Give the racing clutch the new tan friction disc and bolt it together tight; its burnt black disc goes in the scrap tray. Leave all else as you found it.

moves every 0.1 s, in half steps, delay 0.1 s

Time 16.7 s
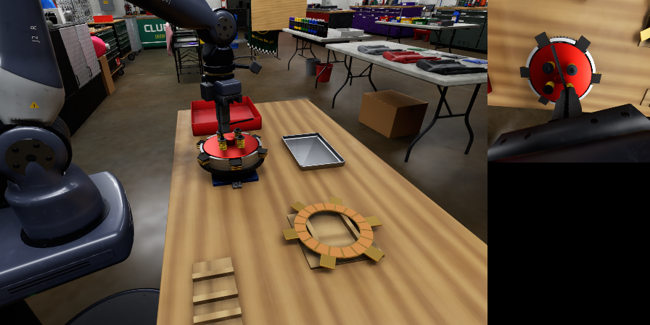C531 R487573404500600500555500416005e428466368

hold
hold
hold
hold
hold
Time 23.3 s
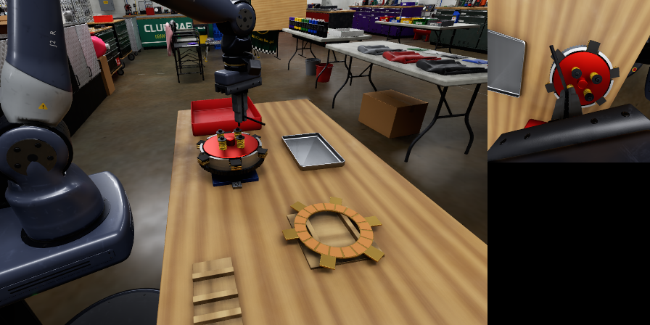C531 R497570413500600500425500433005e436470374

hold
hold
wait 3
R493504504
R489508511
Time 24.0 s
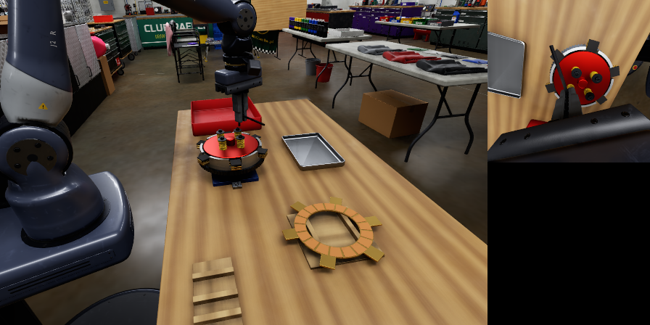C531 R498570413500600500424500435005e436470374

R492508509
R497508500
R499510496
R500510497
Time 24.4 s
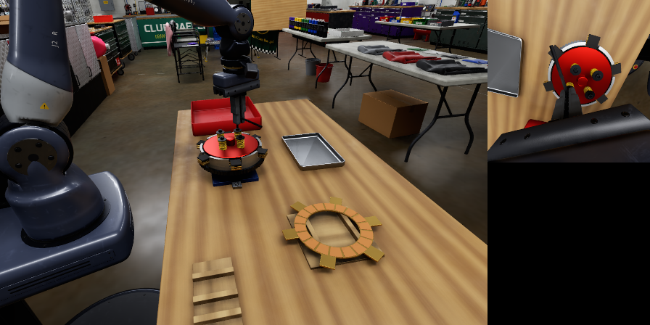C531 R496572415500600500425500434005e436470375

hold
R499502499500496500500
R500502500499474499500
R501502501499450499500
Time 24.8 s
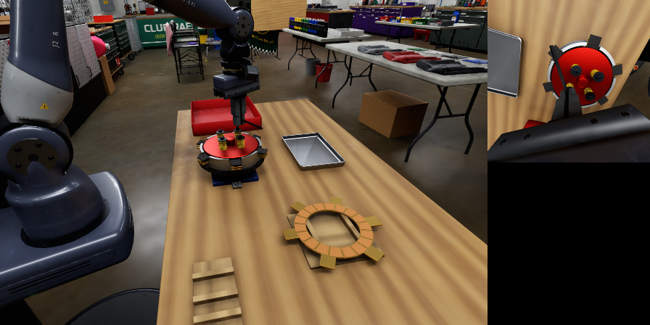C531 R496573415500600500427500432005e436470375

R501502501500440500500
R501502501501442501500
R500502500500462500500
R499502499500480500500
